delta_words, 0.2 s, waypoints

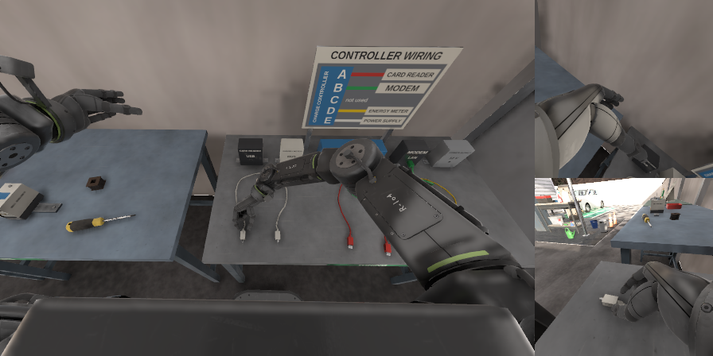R -80 634 239, -2 74 -67, -100 4 7, 12, tips 13 22 104, 13 57 105, 5 37 61, -9 34 55, -18 33 49. L -285 232 347, 65 45 61, 72 -11 -68, 81, tips 13 10 103, 18 -89 104, 3 -89 105, -11 -90 102, -24 -88 86. Base. Camera 664, 0 82 57, 100 0 0

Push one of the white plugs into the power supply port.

R down 12 near 15 cw 3 tipright 1 open 2t500498501i500500501m500500500r500500500l500500500 L right 0 tipaway 0 B500500500
